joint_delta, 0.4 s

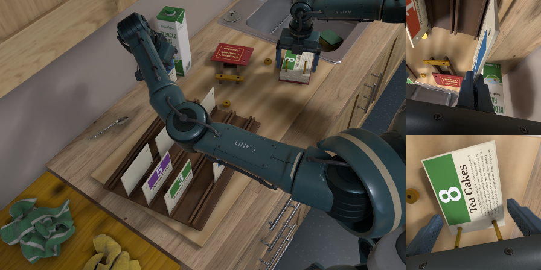R joints 91 7 -102 50 -82 81 -95, 593 -63 54, 0 0 -100, -68 -74 0, 101. L joints 87 38 -67 42 94 -84 -49, 661 335 179, 29 -38 -88, 80 60 0, 3. Torso joints 440. Base. Camera -187 559 878, 61 -22 -76, -43 -90 -8

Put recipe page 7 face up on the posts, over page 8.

R535520519544511516517500 L503488525492535467573498 B500500500
